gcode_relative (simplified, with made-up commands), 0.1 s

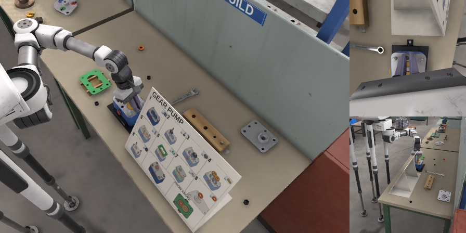R 572 -56 93, 9 -34 -94, -97 -25 0, 8. Base. Camera 247 -644 998, 38 42 -82, 77 -63 3

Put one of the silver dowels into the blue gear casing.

G91 G1 X0.4 Y-0.4 Z-1.7 A0.2 B0.2 C0.0 S0.0
